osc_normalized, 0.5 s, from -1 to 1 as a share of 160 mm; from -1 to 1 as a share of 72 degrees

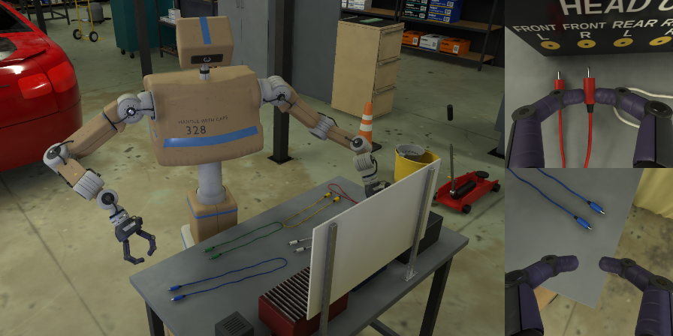R 382 -311 101, 47 39 -79, 64 -77 0, 22, tips 0 -19 130, 0 19 131. L 355 619 33, 49 19 -85, 36 -93 0, 8, tips 0 13 129, 0 -11 130. Base. Camera 1568 -352 1054, -83 29 -48, 33 94 -1

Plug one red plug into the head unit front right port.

[-0.002, -0.001, 0.001, 0.000, 0.000, 0.000, 0.66, 0.000, 0.000, 0.000, 0.000, 0.000, 0.000, 0.085, 0.043, 0.010, -0.006, 0.005, 0.000, 1.00, 0.000, 0.020, 0.013, 0.000, -0.025, 0.013, 0.000, 0.000, 0.000]
